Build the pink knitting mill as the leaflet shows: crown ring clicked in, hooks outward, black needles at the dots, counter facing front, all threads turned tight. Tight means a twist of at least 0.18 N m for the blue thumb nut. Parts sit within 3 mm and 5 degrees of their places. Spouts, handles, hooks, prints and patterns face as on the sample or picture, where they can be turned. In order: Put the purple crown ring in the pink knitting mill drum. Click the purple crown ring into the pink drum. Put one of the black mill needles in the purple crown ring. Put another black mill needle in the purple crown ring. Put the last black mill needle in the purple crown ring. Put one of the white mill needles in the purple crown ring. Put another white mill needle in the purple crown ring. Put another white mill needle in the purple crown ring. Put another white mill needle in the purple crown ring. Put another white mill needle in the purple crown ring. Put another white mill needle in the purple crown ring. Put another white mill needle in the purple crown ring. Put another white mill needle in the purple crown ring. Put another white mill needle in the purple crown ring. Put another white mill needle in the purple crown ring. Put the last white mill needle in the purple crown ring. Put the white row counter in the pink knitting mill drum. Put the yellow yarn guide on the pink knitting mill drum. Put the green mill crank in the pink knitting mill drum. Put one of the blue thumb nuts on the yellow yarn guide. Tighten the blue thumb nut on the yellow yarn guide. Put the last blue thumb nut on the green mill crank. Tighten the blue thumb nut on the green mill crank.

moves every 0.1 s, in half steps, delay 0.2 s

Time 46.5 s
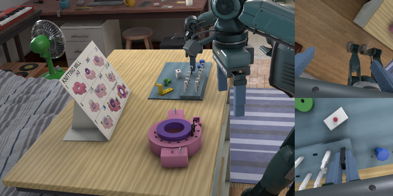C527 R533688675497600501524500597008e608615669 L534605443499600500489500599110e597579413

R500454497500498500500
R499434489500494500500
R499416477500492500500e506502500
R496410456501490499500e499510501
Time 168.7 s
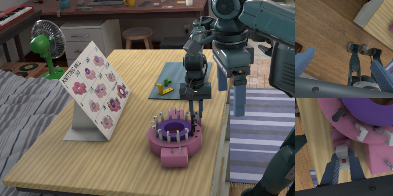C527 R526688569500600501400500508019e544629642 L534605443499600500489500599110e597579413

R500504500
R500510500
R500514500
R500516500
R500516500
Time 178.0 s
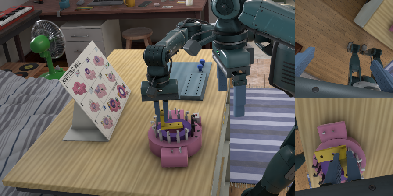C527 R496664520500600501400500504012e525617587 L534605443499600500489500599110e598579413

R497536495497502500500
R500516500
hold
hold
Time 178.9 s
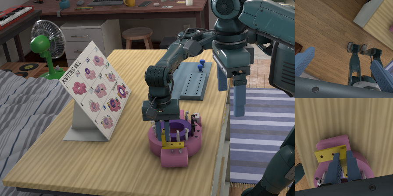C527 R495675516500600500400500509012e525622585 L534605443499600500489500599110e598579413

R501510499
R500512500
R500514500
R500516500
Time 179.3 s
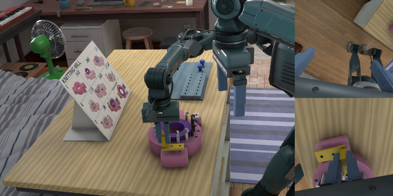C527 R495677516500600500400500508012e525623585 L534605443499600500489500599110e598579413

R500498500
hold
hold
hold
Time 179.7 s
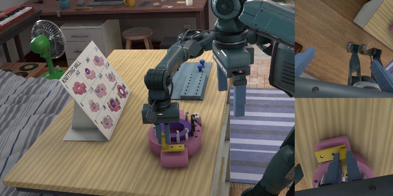C527 R495677516500600500400500508012e525623585 L534605443499600500489500599110e598579413

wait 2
R497506500500500500500
R497514500
R499524501
R499532501
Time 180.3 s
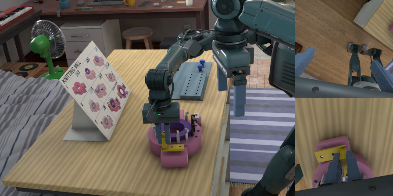C527 R495678516500600500400500508012e525623584 L534605443499600500489500599110e598579413

R499532501
R499526501
R499524501
R499522501
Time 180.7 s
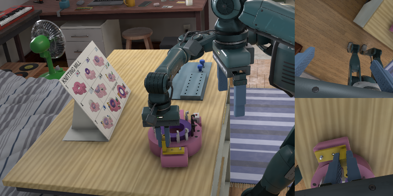C527 R495681516501600500400501508012e525625585 L534605443499600500489500599110e598579413

R499518501
R499512501
R499506501
R499500501
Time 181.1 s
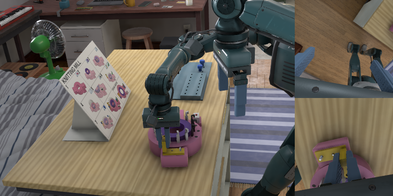C527 R495681516500600500400500508012e525625584 L535605443499600500489500599110e598579413

hold
hold
R499500501501498501516
hold
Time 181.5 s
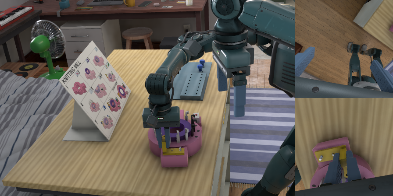C527 R495681516500600500400500508012e525625585 L534605443499600500489500599110e598579413

hold
R500500500500500500500
hold
hold
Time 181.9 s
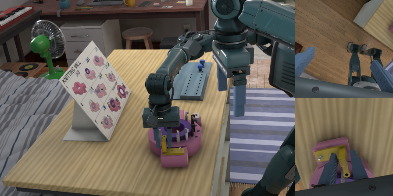C527 R495681516499600501400499508028e525625585 L534605443499600500489500599110e598579413

R501484499500500500524
R503466503
R504446520500502500500
R505438542500506500500
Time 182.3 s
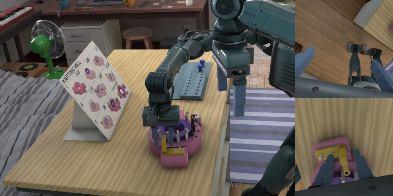C527 R495679516499600501400499508041e525624585 L534605443499600500489500599110e598579413

R505454572500508500500
R506480595500510500500
R504498606499512499500
R506504607500514497500
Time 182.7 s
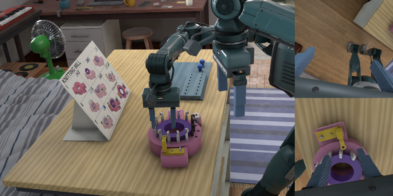C527 R496668530499600500401499513052e525619600 L534605443499600500489500599110e598579413

R506508607501514499500
R506508605501512499500
R506508607501512499500
R506506605500512500500
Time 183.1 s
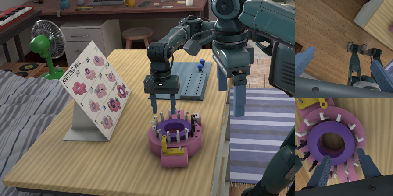C527 R497669554499600500403499523052e531620621 L534605443499600500489499599110e598579413

R504506606500512500500
R504506606500512500500
R506506605501512499500
R506506607501512499500
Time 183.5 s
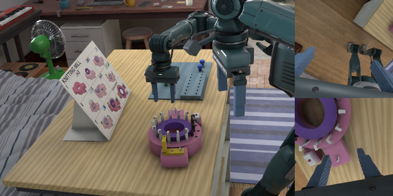C527 R498671574499600500405500531052e538621635 L534605443499600500489500599110e598579413

R506506607500512500500
R504506606500512500500
R504506603501512499500
R504506609503514500500
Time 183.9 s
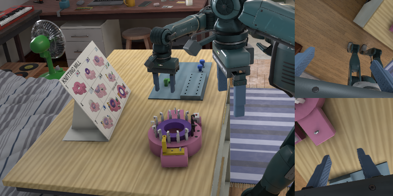C527 R500672600500600500409500540052e554622652 L534605443499600500489500599110e598579413

R506506607501514501500
R504506606500512500500
R504506606500512500500
R504508606500512500500
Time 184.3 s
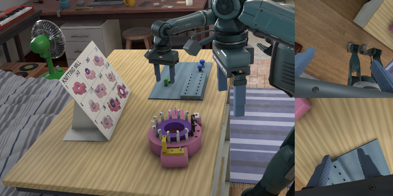C527 R501673620500600500412499548052e564621658 L534605443499600500489500599110e598579413

R506508605500512500500
R506506605500512500500
R504506606501512501500
R504512603503512500500
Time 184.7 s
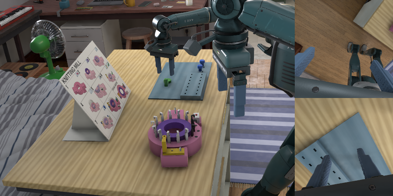C527 R502675643500600500417500556052e574621663 L534605443499600500489500599110e598579413

R504526595501512499500
R503540583500510500500
R501544550500506500500
R498536520
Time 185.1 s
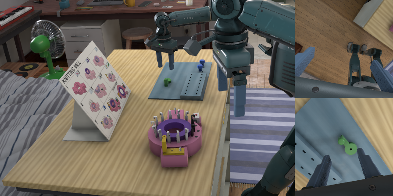C527 R503680667500600500423500564052e578622665 L534605443499600500489500599110e598579413

R497522503
R499508499501500501500
R501500499
hold
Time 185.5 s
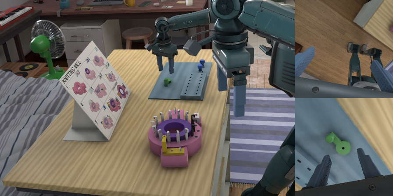C527 R502685670500600500424500565052e577622664 L534605443499600500489500599110e598579413

R500502500
R500514500e496494502
R500528500
R500538500
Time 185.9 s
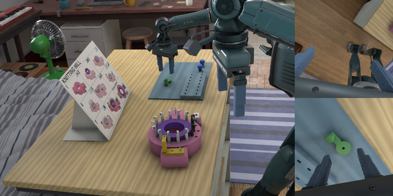C527 R503687670500600501424500565052e577622665 L534605443499600500489500599110e598579413

R503544500
R501540499500502500500
R500532500
R500518500
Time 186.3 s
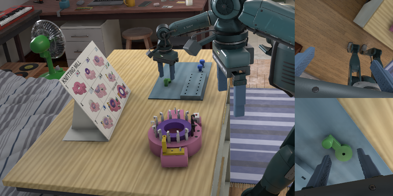C527 R503694670500600500424500565052e577623664 L534605443499600500489500599110e598579413

R500506500
hold
hold
R500500500500500500477
hold
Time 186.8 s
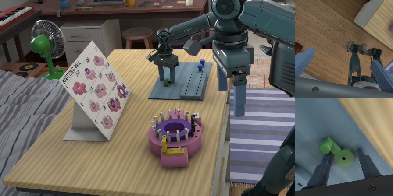C527 R503698669500600501424500565052e576624664 L534605443499600500489500599110e598579413

hold
hold
hold
hold
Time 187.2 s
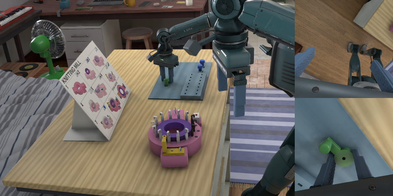C527 R503698670500600501424500565034e576624664 L534605443499600500489500599110e598579413

R500500500500500500494
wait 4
R501486499
R501470493500504500500
R501456472500522500500
R504448445500540500500
R504454420500554500500
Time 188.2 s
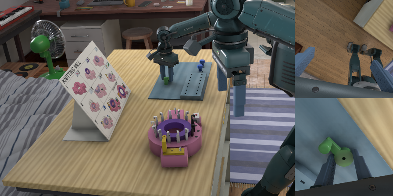C527 R503693668500600501426500568033e577623664 L534605443499600500489500599110e598579413

R505464405499560499500
R506474398499564499500
R506478398500564500500
R506478395500564500500
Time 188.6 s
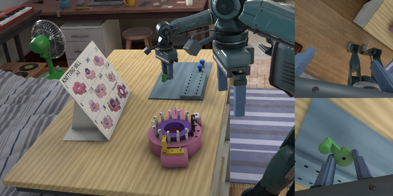C527 R504685653500600501454499589033e578622665 L534605443499600500489500599110e598579413

R504478396499564499500
R504478396499564499500e464498486
R504478396500566500500e459496482
R506478398500564500500e453496477
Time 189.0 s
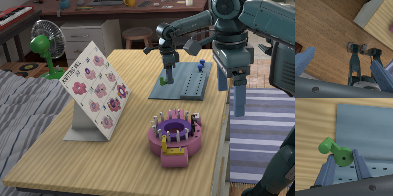C527 R505680631500600501499499600033e573622663 L534605443499600500489500599110e598579413

R506478395499564499500
R504478396497564500500
R505480399500564500500
R504482396500566500500
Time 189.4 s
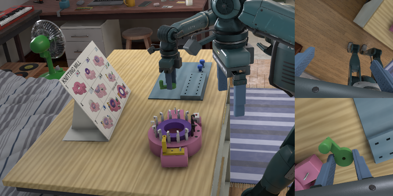C527 R506675608500600501546499589033e562621658 L534605443499600500489500599110e598578413

R503492398500562500500
R501516418500552500500
R500540443499538501500
R500542470497522500500e486510485
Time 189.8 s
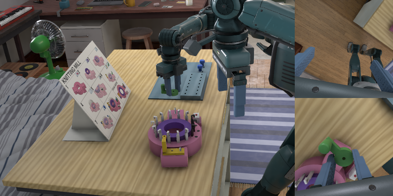C527 R507672585500600501581500558033e549622647 L534605443499600500489500599110e598579413

R500530492
R497514500
R499504501
hold
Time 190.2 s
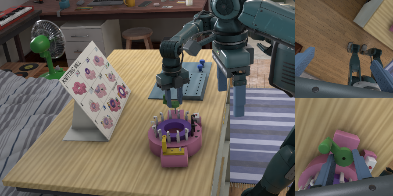C527 R507679578500600500590500543033e545624643 L534605443499600500489500599110e598579413

hold
R500502500
R501504501
R501508501
R501510501
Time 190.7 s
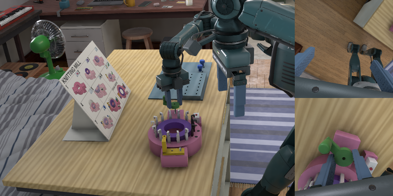C527 R507680578500600500590500543033e545624643 L534605443499600500489500599110e598579413

R500512500
R500512500
R500512500
R500512500
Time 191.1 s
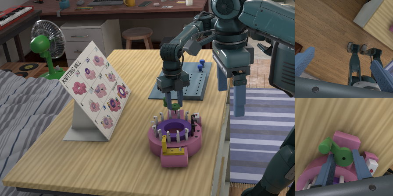C527 R507682578500600500590500543033e545625643 L534605443499600500489500599110e598579413

R500512500
R500510500
R500510500
R500512500
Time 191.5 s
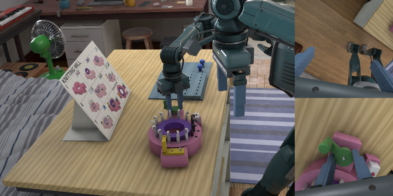C527 R507685578500600500590500543033e545626643 L534605443499600500489500599110e598579413

R500512500
hold
hold
R500500500
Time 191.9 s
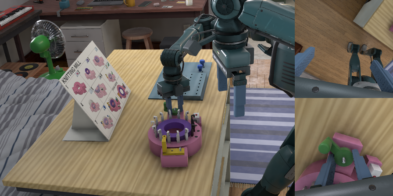C527 R507687578500600500590500543033e545627643 L534605443499600500489500599110e598579413

hold
R500500500500500500519
hold
hold
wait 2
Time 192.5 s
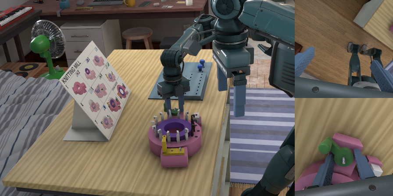C527 R507687578500600500590500543044e545627643 L534605443499600500489500599110e598579413

hold
R500484500500500500490
R501464501
R508438512500494500500
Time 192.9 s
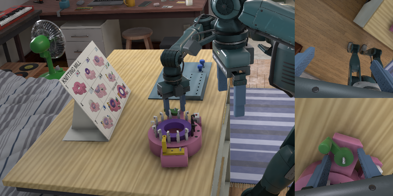C527 R507687578500600500590500543052e545627643 L534605443499600500489500599110e598579413

R513426530500484500500
R520444561500468500500
R529474588501456499500
R532494602501450499500
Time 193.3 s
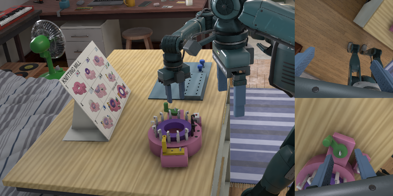C527 R509674582499600500586501551042e547623646 L534605443499600500489500599110e598579413

R532504604500448500500
R534506606500448500500
R534506606500448500500
R532506602500448500500
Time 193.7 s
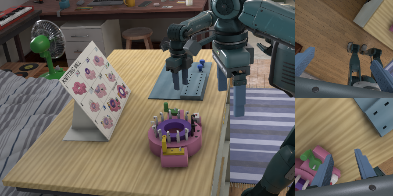C527 R517673607500600500558500581042e570621661 L534605443499600500489500599110e598579413

R532508602501448499500
R531508603503448500500
R532506604501448501500
R532506604500448500500
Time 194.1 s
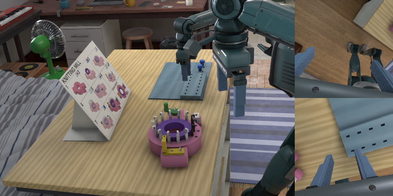C527 R523674627500600500528500596042e585620667 L534605443499600500489500599110e598579413

R531506603500448500500e567494506
R532508604500448500500e561498501
R532506604500446500500
R532506604501448499500
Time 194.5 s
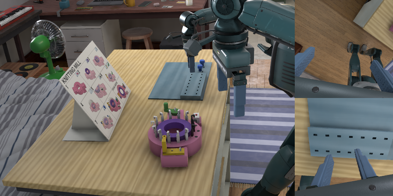C527 R530675650500600500490500599042e601617669 L534605443499600500489500599110e598579413

R531506606503448500500
R531508603501448501500
R531512600500448500500
R529526593500450500500e508504500
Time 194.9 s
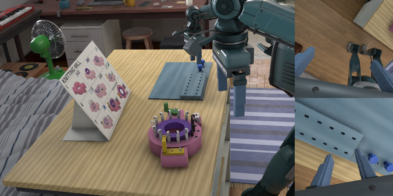C527 R538677676500600500449500586042e613616668 L534605443499600500489500599110e598579413

R526542582503456500500e499510501
R514544553503472500500
R505538521500488500500
R500522503500496500500
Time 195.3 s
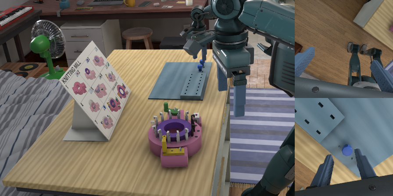C527 R543685693500600500426500567042e613617668 L534605443499600500489500599110e598579413

hold
hold
hold
R499512499
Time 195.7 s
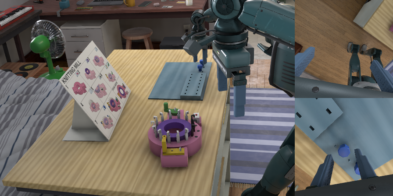C527 R544687693500600500424500565042e613617668 L534605443499600500489500599110e598579413

R497526500
R497532500
R499530499
R499518499
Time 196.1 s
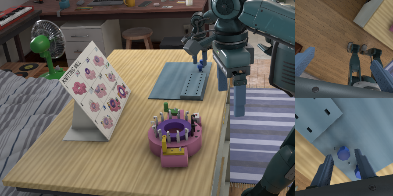C527 R543691693500600500424500565042e612617668 L534605443499600500489500599110e598579413

hold
hold
hold
R500500500501500501478
hold
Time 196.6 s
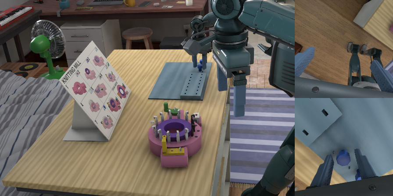C527 R543694693500600500424500565042e610617668 L534605443499600500489500599110e598579413

hold
hold
hold
hold
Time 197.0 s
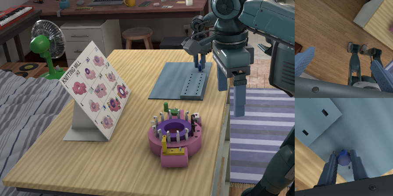C527 R543694693500600501424499565025e611617668 L534605443499600500489500599110e598579413

hold
R500500500499500499493
R500500500499500499504
R500500500500500500500
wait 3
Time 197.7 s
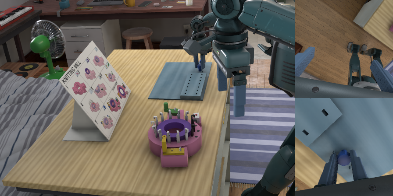C527 R543694693500600500424500565025e611617668 L534605443499600500489500599110e598579413

R500488500
R501474499
R500460497
R499452489500496500500
R494450462500482500500
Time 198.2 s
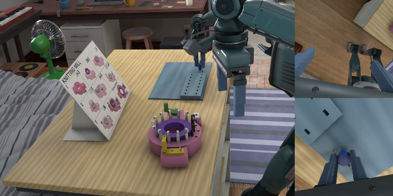C527 R543691693500600501424500565025e612616668 L534605443499600500489500599110e598579413

R488452430500466500500e515502498
R482464406500454500500e506506500
R480480399499448499500
R479488395499446499500
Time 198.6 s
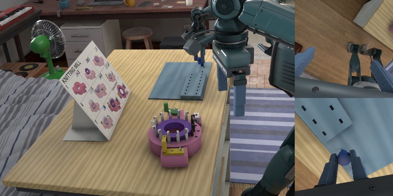C527 R542681684500600501416499555025e615616668 L534605443499600500489500599110e598579413

R480490393499446499500
R479492392500446500500
R477492394500446500500
R479490392499446499500
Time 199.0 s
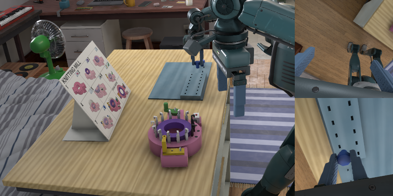C527 R537677659500600501401500513025e610616668 L534605443499600500489500599110e598578413

R480490393499446499500
R480490393499446499500
R479490395500448500500
R479490395499448501500
